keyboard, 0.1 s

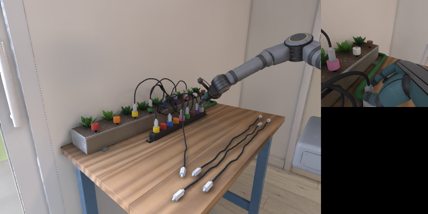R 209 276 946, -51 75 42, 61 -3 79, 1, tips 14 31 103, 17 51 105, 6 38 53. Base. Camera 354, 0 30 95, 100 1 0

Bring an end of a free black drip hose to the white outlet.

> a1 x1
